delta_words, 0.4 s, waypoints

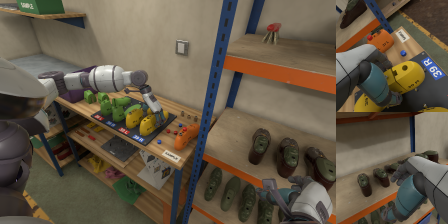R 325 432 274, 2 72 70, 97 -19 17, 80, tips 21 8 153, 30 108 155, 6 108 154. L -70 601 781, -9 99 7, -83 -11 55, 62, tips 23 -17 154, 31 -98 155, 6 -100 155. Base. Camera 1514, 2 57 82, 100 -4 0

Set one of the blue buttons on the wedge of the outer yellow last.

R left 1 open 1t500500500i500500500m500500500 L right 10 up 70 near 20 tipnear 1 ccw 5 tipright 1 close 11t499488499i499506500m499502500 B500500500
